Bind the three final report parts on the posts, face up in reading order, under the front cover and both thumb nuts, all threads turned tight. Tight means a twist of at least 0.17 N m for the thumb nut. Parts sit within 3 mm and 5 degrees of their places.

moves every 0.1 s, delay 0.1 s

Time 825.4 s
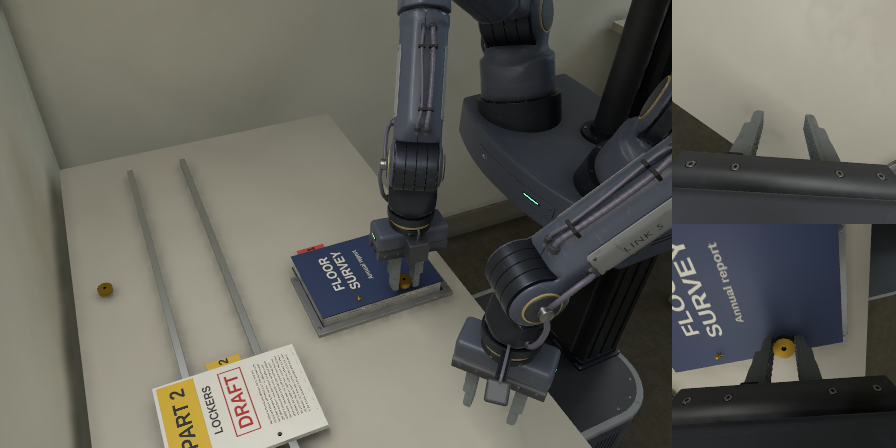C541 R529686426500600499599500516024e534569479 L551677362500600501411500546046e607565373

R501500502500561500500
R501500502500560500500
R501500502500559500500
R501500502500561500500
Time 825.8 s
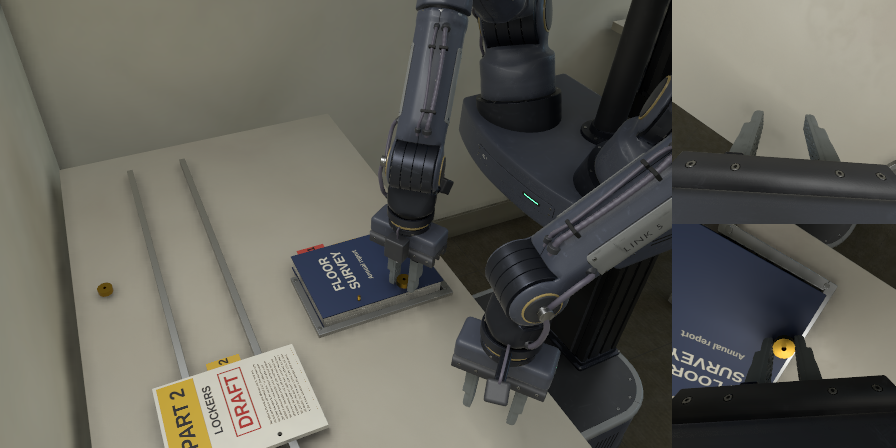C541 R529686426500600499582500442023e543566474 L550677362500600501411500546046e607565373

R501500502500561500500e518499489
R501500502500561500500
R501500502500560500500
R501500502500559500500
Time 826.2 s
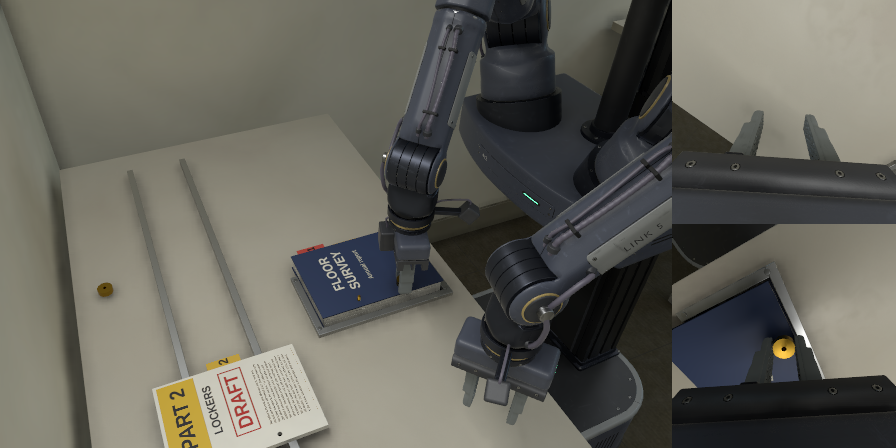C541 R528687426500600499495499400023e551565469 L550677362500600501411500546046e607565373

R501500502500560500500
R501500502500560500500
R501500502500561500500
R501500501500560500500
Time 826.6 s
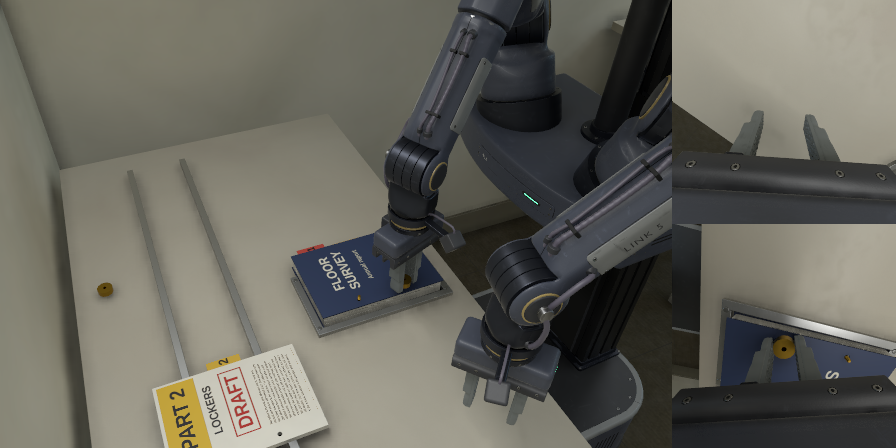C541 R529687426500600500419500442023e561566464 L550677362500600501411500546046e607565373

R501500501500559500500
R501500501500560500500
R501500501500558500513
R501500501500545500500
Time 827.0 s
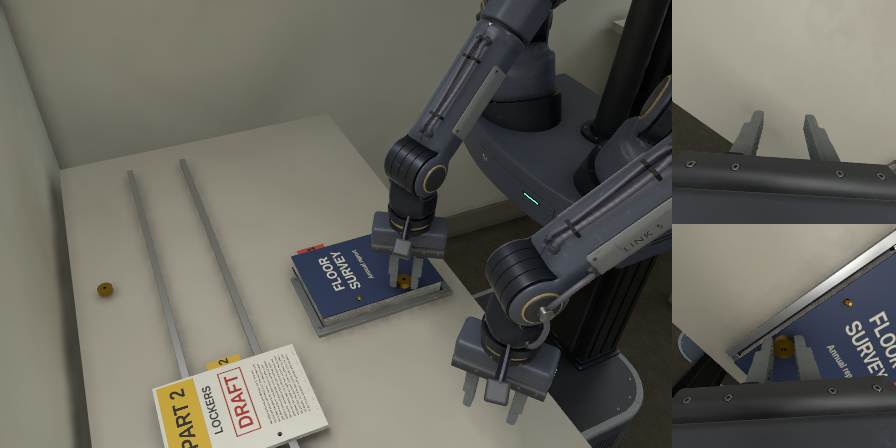C541 R529687426500600500403500525022e570570460 L550677362500600501411500546046e607565373

R501500501500529500500
R501500501500513500500
hold
hold
